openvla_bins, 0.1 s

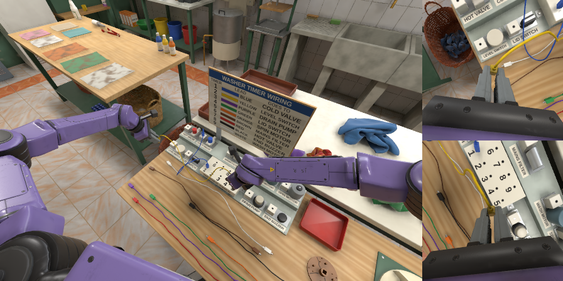R 89 153 697, -13 35 93, 81 -50 30, 12. L -256 -7 839, 33 41 85, 28 82 -51, 12. Base. Camera 801, 0 -65 -76

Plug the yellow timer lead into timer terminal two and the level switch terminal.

121 126 142 139 123 139 0 129 128 140 127 135 112 0 128 128 128
